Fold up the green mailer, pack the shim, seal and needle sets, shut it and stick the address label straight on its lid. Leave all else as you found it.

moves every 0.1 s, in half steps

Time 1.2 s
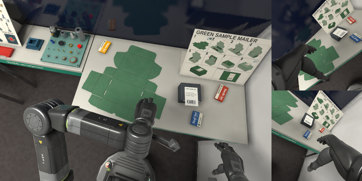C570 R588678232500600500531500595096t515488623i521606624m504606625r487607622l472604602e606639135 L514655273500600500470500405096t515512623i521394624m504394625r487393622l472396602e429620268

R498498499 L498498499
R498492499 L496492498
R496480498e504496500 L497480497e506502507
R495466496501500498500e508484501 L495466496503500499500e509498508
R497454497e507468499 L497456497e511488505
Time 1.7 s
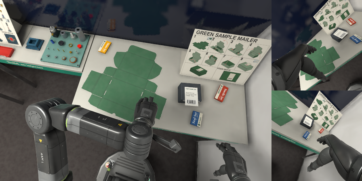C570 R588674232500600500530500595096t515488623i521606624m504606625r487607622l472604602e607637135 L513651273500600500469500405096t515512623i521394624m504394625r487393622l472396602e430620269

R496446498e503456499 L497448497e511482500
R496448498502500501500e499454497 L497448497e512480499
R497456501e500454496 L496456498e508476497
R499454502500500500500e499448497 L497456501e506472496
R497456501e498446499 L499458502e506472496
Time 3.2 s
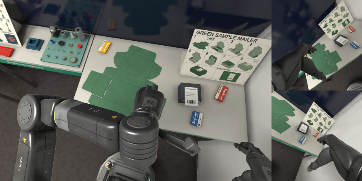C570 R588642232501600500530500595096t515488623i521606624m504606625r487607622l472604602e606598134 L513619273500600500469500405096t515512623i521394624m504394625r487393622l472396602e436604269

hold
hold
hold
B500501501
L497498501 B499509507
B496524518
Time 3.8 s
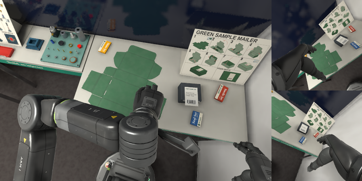C570 R587643233500600500530500595096t515488623i521606624m504606625r487607622l472604602e604598135 L513620273500600500470500405096t515512623i521394624m504394625r487393622l472396602e434604269

R490496502500500500500 B493539529
B492546535
B492547535
B494538528
B496523517
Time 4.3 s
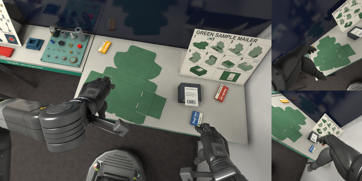C570 R556642247501600500519500598096t515488623i521606624m504606625r487607622l472604602e585598153 L477620280501600500481500402096t515512623i521394624m504394625r487393622l472396602e400604265

hold
hold
hold
hold
hold
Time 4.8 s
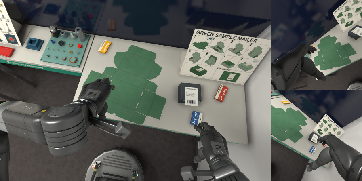C570 R556643248499600500518500598096t515488623i521606624m504606625r487607622l472604602e584599154 L477620279500600500482500402096t515512623i521394624m504394625r487393622l472396602e399604265

hold
R494496499
hold
L507498499499500502500
hold
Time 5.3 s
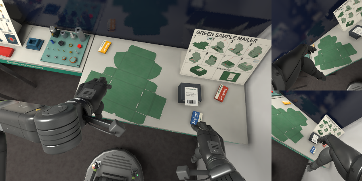C570 R554642249500600500518500598096t515488623i521606624m504606625r487607622l472604602e584598154 L474620280500600500482500402096t515512623i521394624m504394625r487393622l472396602e398604265

L496500500501500498500
L495502511500502496500
L502506531496506494500
L510512557491510490500e502536510
L512524582490514487500e501556513
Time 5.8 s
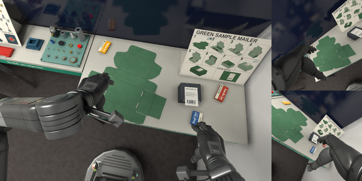C570 R553642249500600500518500598096t515488623i521606624m504606625r487607622l472604602e584598154 L475621284503600498479498402096t515512623i521394624m504394625r487393622l472396602e397608266

L507540608492516483500e499574513
L493560630495514482500e491580511
L472586649497512486500e492592508
L451612657502510490500e490594502
L427642656506506496500e489600495
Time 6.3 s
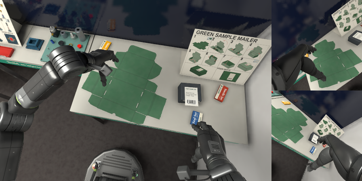C570 R553642249500600500518500598096t515488623i521606624m504606625r487607622l472604602e584598154 L473640321516598490465496406096t515512623i521394624m504394625r487393622l472396602e396629268

L406668640508502501500e486600492
L392682617508502508500e485594485
L385684587507502514500e485584480
L387674558507502518500e485574478
L398652534505502519500e487562479
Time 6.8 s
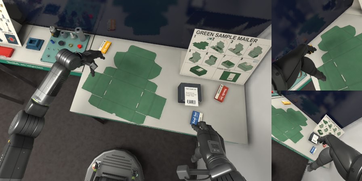C570 R553642249500600500518500598096t515488623i521606624m504606625r487607622l472604602e584598154 L446688350506600494463497407096t515512623i521394624m504394625r487393622l472396602e393653264

L421614516503502514500e492544483
L446576505501502512500e494530489
L473534501
hold
hold
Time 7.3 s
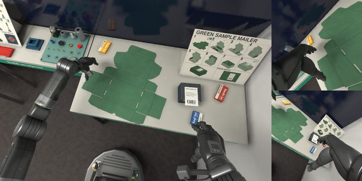C570 R553642249500600500518500598096t515488623i521606624m504606625r487607622l472604602e584598154 L433706352498600495462494408096t515512623i521394624m504394625r487393622l472396602e392659262

hold
hold
hold
L495496498
hold
hold
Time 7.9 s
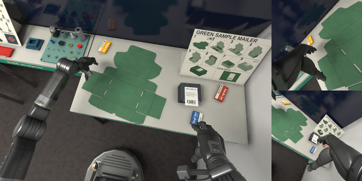C570 R554642249500600500518500598096t515488623i521606624m504606625r487607622l472604602e584598154 L433705352498600495462495408096t515512623i521394624m504394625r487393622l472396602e391659262

hold
R496498498
R493498501502500505500
R487500505503502512500
R481500509506504522500e507516499
R474500515510506533500e508524497
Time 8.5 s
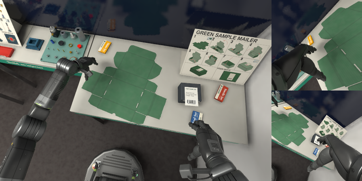C570 R550643251488599503520499598096t515488623i521606624m504606625r487607622l472604602e585601154 L433705352498600495462495408096t515512623i521394624m504394625r487393622l472396602e391659262

R467496520513508541500e510532498
R463494525513510549500e513542501
R460486531515510557500e514548504
R456478535517512566500e514560508
R459470539516516577500e513564506
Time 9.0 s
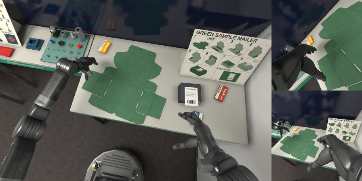C570 R539639260441578520530499595096t515488623i521606624m504606625r487607622l472604602e588612154 L433705352498600495462495408096t515512623i521394624m504394625r487393622l472396602e391659262

R464458543515516585500e512566507
R471448546515518592500e511578516
R485444548514520598500e504582521
R500440550511520605500e501582527
R518442554508520612500e497586531
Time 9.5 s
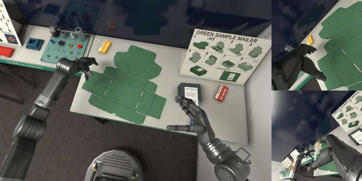C570 R534622274408500539538521590096t515488623i521606624m504606625r487607622l472604602e590633159 L433705352498600495462494408096t515512623i521394624m504394625r487393622l472396602e391660262

R536448557506520616500e491584540
R555468559502522621500e486586542 L499498497
R566490559498522624500e479588548
R569516561496520625500e472586553
R568548565491520625500e465582559
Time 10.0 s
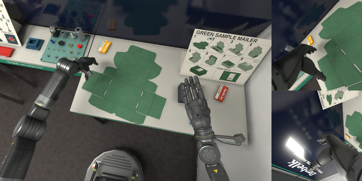C570 R553617291469421553511553584096t515488623i521606624m504606625r487607622l472604602e586656171 L433705352498600495462495408096t515512623i521394624m504394625r487393622l472396602e391660262

R555578563489520626500e457578564
R534608563483518624500e450572570
R506636566479516628500e440570576
R475652563475514631500e431562583
R459646554478516635500e428550580
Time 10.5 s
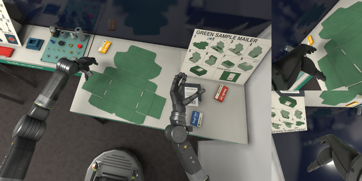C570 R560652310564455563457547577096t515488623i521606624m504606625r487607622l472604602e571676190 L433705352498600495462495408096t515512623i521394624m504394625r487393622l472396602e391659262

R467626540484522631500e435536570
R484600526489528620500e447522556
R496586514496534609500e457516544
R500576504497538601500e462510536
R496566500498540593500e466508533
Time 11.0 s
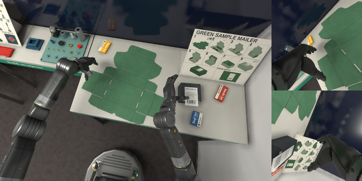C570 R558680314584535542453504588096t515488623i521606624m504606625r487607622l472604602e557682204 L433705352498600495462495408096t515512623i521394624m504394625r487393622l472396602e391659262

R487558499499542587500e467506531
R477556497498544580500e467504529
R472546494497542573500e471502527
R468542493494540567500e472502525
R465538491493538560500e473502523
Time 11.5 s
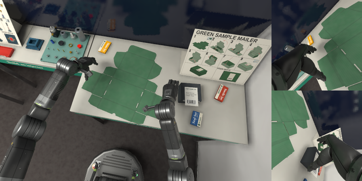C570 R551696313548586514496487599096t515488623i521606624m504606625r487607622l472604602e549684211 L433705352498600495462495408096t515512623i521394624m504394625r487393622l472396602e391660262

R464530493495536552500e473500521
R466524494493534547500e477500518
R468518493493530541500e479498517
R470514493492524534500e483498514
R476512494493520525500e486498511
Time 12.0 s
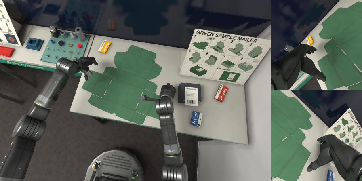C570 R540704311511599499529498596096t515488623i521606624m504606625r487607622l472604602e543684216 L433705352498600495462495408096t515512623i521394624m504394625r487393622l472396602e391659262

R478508495496516520500e488500508
R485504495496512514500e490500507
R491500496498506510500e495498507
hold
hold
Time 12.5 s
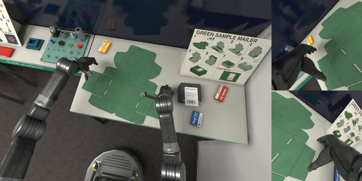C570 R536706310498600495537505593096t515488623i521606624m504606625r487607622l472604602e542684217 L433705352498600495462495408096t515512623i521394624m504394625r487393622l472396602e391659262

R501498498
hold
R501498498500502500500
hold
R498504499500500500500 L499506497
R498526499 L498536499
R500548500 L500564500
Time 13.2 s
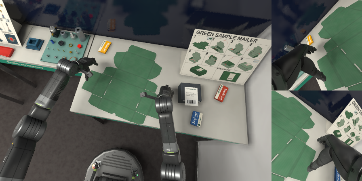C570 R536707310498600495538505592096t515488623i521606624m504606625r487607622l472604602e541685216 L433707352498600495462495408096t515512623i521394624m504394625r487393622l472396602e392660261

R499558502 L502576501
R499558502 L502570501
R500552500 L499552497
R501544498 L497532492
R499530497 L492512483
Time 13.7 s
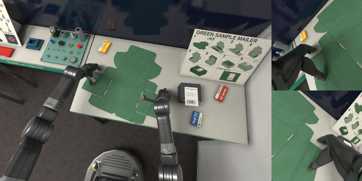C570 R537723311498600495538506592096t515488623i521606624m504606625r487607622l472604602e539688214 L433725352498600495462494408096t515512623i521394624m504394625r487393622l472396602e397664260

R497520492 L487502470500498500500
R493508486 L484500447500494500500
R490504478 L481500428500488500500
R488502467498492499500 L478500416498486499500
R489502456498482499500m500496501 L478500410498486499500m500502500e423536451
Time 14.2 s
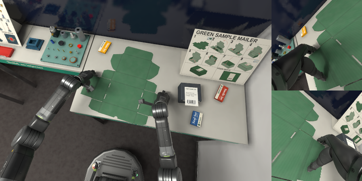C570 R535725307499600496536504593096t515488623i521606624m504609625r487607622l472604602e539691209 L429725339499600496469496405096t515512623i521394624m504392625r487393622l472396602e380675251

R489502449497478501500 L478500405497484501500m500502501
R489502449497476501500m500495501 L478500405497484501500m500502501
R489502449497476501500 L477500407497484501500m500502501
R489502449497476501500 L477500407497484501500
R490502452497482501500m501496501 L479500408498484499500m500503500
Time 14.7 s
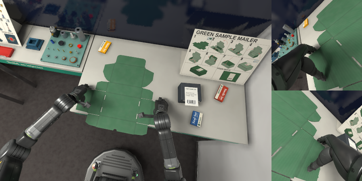C570 R532725295500600496516504599096t515488623i521606624m504607625r487607622l472604602e546694198 L423725314499600496483496402096t515512623i521394624m504393625r487393622l472396602e363682236

R491502457497488501500 L478500410496486498500
R493502460497492501500m501496501 L482500420496490500500
R496502465 L491500437497494501500
R499502478m500496501 L496500463
L498500484
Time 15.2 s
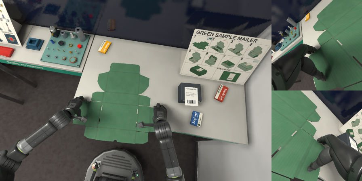C570 R530725286500600496510504599096t515488623i521606624m505606625r487607622l472604602e549696191 L419725297500600496490496401096t515512623i521394624m504394625r487393622l472396602e355685226

R502502496
hold
R501500498 L499498502
R496474505 L499476522500498496500
R486442511500500500500m499497501 L500450546504496486500m500501501e500480524
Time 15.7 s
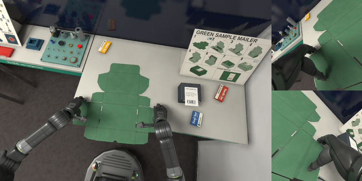C570 R530725286500600495510505599096t515488623i521606624m505605626r487607622l472604602e549695192 L419725297500600495490495401096t515512623i521394624m504395625r487393622l472396602e355684227

R458442506506500501500m499501500 L497446562508494477500m500499500
R429470487513500499500m500503499 L493464565510492472500
R414490473516500498500 L492476562512490468500
R408494471516500498500e465526480 L493476560513490466500m500499500
R410498471516500498500 L493478560513490466500
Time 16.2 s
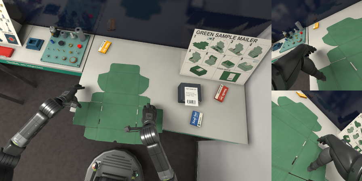C570 R512716284501600506510494599096t515488623i521606624m504606625r487607622l472604602e542699191 L419714315527596505498505400096t515512623i521394624m504394625r487393622l472396602e355682229

R412500472516500498500 L493480560513488466500
R413500470515500500500 L493480560514488467500
R413500470515500500500 L496480559514490467500
R413500470516500498500 L498486560514490467500
R412500472516500498500e460514487 L500490559514490467500
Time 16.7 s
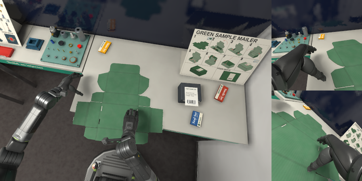C570 R488716277502598521510479597096t515488623i521606624m504606625r487607622l472604602e529705185 L418709333554582519511515402096t515512623i521394624m504394625r487393622l472396602e359684231

R412502472516500498500e474508500 L507500560514492467500
R414502473516500498500e467508496 L514510558516494468500
R425500476513498499500 L515520550516496472500
R435498478511498500500 L515520541514496478500
R443500480511500500500 L515520535513496480500
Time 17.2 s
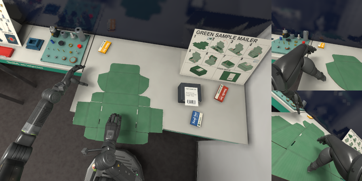C570 R466716271504594534509466593096t515488623i521606624m504606625r487607622l472604602e519708183 L422712348573561531521524405096t515512623i521394624m504394625r487393622l472396602e367685236

R464500487 L510512522508496486500
R487500494 L503504508
hold
L503498499
hold
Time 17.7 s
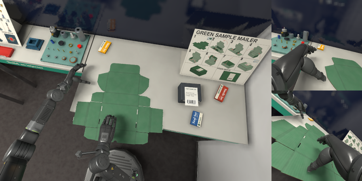C570 R461716270504593537509463592096t515488623i521606624m504606625r487607622l472604602e515708182 L423713351576555535524525406096t515512623i521394624m504394625r487393622l472396602e369684238

hold
hold
hold
L503498499
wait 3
Rt502501501i500501500
Rt527518503i501510496m500506500r500502499
Rt554548493i503520490m500517497r499511496l498503498
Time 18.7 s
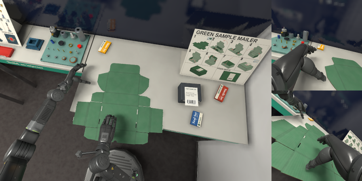C570 R461716270504593537509463592096t532497625i522610622m504610625r487608621l472604602e515708182 L423713351576555535524525406096t515512623i521394624m504394625r487393622l472396602e369684238

Rt556576473i505532478m500531490r497525488l495507495
Rt525588455i505529477m500537481r496528484l491514489
Rt491571459m500524485l490516486
Rt479541475i501506493r498510492l493511489
Rt482517491i500502497m500506493r499508491
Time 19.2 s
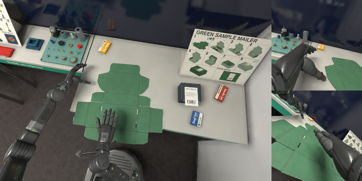C570 R461716270504593537509463592032t565598577i527643598m504648607r483638604l462619590e515708182 L423713351576555535524525406096t515512623i521394624m504394625r487393622l472396602e369684238

Rt490506498r499507493l499501499
R503512499504500500500i500501499l499503497
R504548502514500497500
R505582504521500496500l500500499e526504470
R505596504526500496500l500500499e523502473
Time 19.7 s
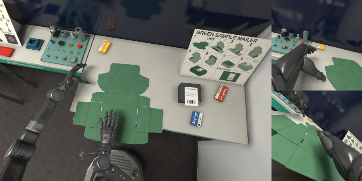C570 R462728271506588547508453588029t556604575i527644597m504653602r482645597l461620589e518709178 L423713351576555535524525406096t515512623i521394624m504394625r487393622l472396602e369684238

R504590506526500496500r500500499l500499500e509502480
R503578508528500497500l499504495e499500488
R504562511528500495500r500499500e496500500 L503498499
R503538512531500494500r500500501
R504522515533500495500 L514506497
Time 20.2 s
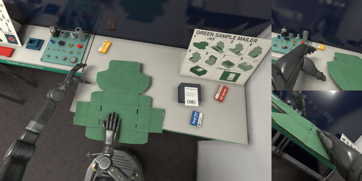C570 R463744274510574566505433574029t555604575i527644597m504653602r482645597l460621588e518709176 L423713351576555535524525406096t515512623i521394624m504394625r487393622l472396602e369684238

R504516515533500495500t500500499 L537526495
R504512515528500497500r500500499 L562538492
R503504508516500498500r500502498 L578524492502500501500
R502500501500500500500t499500500 L582504492
R500500496483500504500t502500500r500501498 L581498490
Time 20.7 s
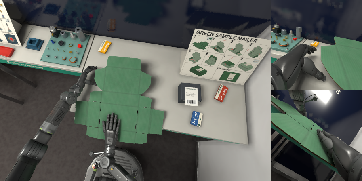C570 R463747278511561578503421561029t555604574i527644597m504653602r483645598l460621588e516709180 L439719350576555535524526407096t515512623i521394624m504394625r487393622l472396602e381689238

R500502491472500505500r500502498l500499501 L568498490
R501500487469500506500t501500500m500500501l500502497 L537496496
R499502487467500505500r500501499
R499502487465500504500r500500499 L502500501
R499500487464500506500t499500501i500498502m501497503r500499501l500501498
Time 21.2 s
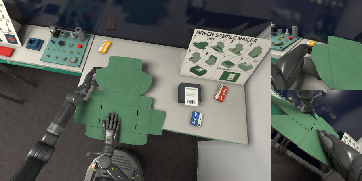C570 R462745273508581559507441580032t556604574i526646594m503656599r482647595l460623586e517709175 L448719348576555535524526407096t514512623i521394624m504394625r487393622l472396602e389692237

R500498485464498508500i500497503m501496504l500501498
R500498485462498507500i500496504m501496505l500501497 L505492502495502498500
R500500485460500507500t501500500l500501497 L514474502484508493500t502500500
R499502487463500505500i501497504r500498502l500501497e499498517 L519458495476514490500
R500510489474498504500i501497504m502494507r500496503l500500498 L519450482476520490500t503500500
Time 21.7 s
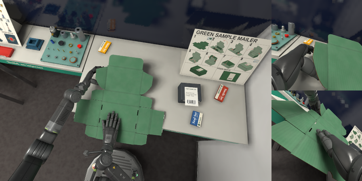C570 R462741270504592538509462592034t557604574i526647593m503659595r482649593l461622586e516709175 L451713346581554523518514403096t514512623i521394624m504394625r487393622l472396602e388690239

Ri501496505m502493509r500496504l500500499 L517454466479524493500
R501520494t499500500i501495506m503492510r500496503l499500500 L516464453481528498500
Ri501494507r500497503 L519478441484530502500
Rm503491512r501497502l499502497 L521494428489530504500t505505499
Ri501493508m503489513r501494505 L519508421496526509500
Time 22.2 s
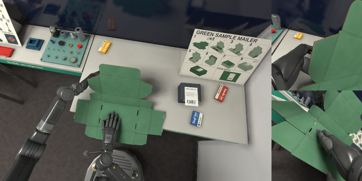C570 R461742270503592538509462592034t556604574i526646593m503659595r482648592l460622587e517709175 L454707331583555495493502400096t514508624i521394624m504394625r487393622l472396602e380688239

Rm503488514r501493506l500502497 L517520422505518513500t505506498
Ri501493508m503487514r501495506 L512526427513512515500t504508497
Ri501493508m503487513l500502496 L509528434520504515500
Rm503487513r500497504 L507528444522500514500t502508497
Ri500494507l499502496 L509528449521498511500t499507498
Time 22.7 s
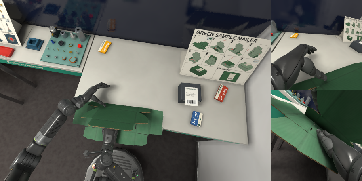C570 R461742269503593538509462592030t556604574i527643597m504654601r483644596l461622586e517709175 L456713314575566499485515402096t519513623i521394624m504394625r487393622l472396602e373694228

Rr500500501l500500499 L508522462518498510500t498506498
Ri500494506m502488512 L504514480t499505498
L504512502497502501500t499507497
Rr500498503 L501504529484502493500t498510496
Rm502488512l499502497 L496496555475502487500
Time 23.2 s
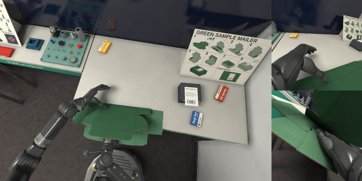C570 R461741269503593538509462592029t556604574i527643598m504653602r483645597l461621588e517709175 L457714313575566499485516402096t521513623i521394624m504394625r487393622l472396602e372694226

Ri500495505r500497504 L493496571471500485500t496507497
L494506574477500488500t496503499
Rl499502496 L499518572486500492500t495501499
Rl499502496 L502520560495500496500t495499500
Rm502488511l499503495 L503510532t497496501
